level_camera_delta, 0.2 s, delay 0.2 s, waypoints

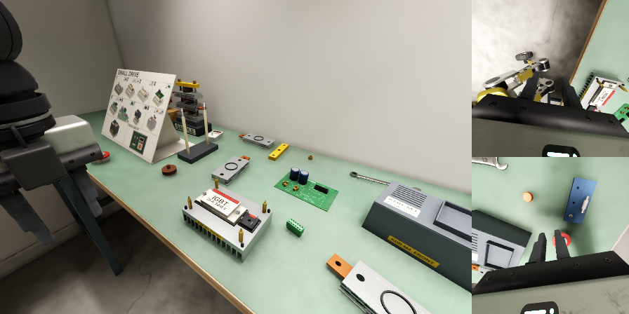R 524 230 218, 0 100 0, 98 0 -22, 18. L -215 187 165, 0 100 0, 59 0 81, 42. Base. Camera 328, 0 50 87, 100 0 0

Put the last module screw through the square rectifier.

R554534495500515500500 L500500500 B500500500
